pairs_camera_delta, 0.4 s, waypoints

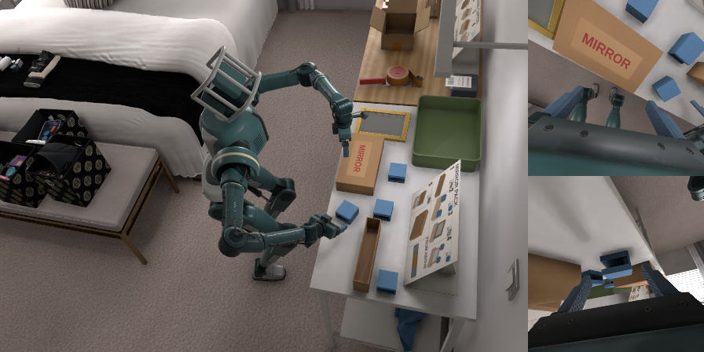R 285 184 1893, 58 -12 81, -77 -42 48, 88. L 331 -134 1927, 17 60 78, 0 80 -61, 110. Base. Camera 2491, -17 -60 -78

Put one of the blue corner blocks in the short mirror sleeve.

R: position x=+48 y=-11 z=+63 rotation rx=-0.4 ry=+0.4 rz=+0.5 | L: position x=+0 y=+0 z=+0
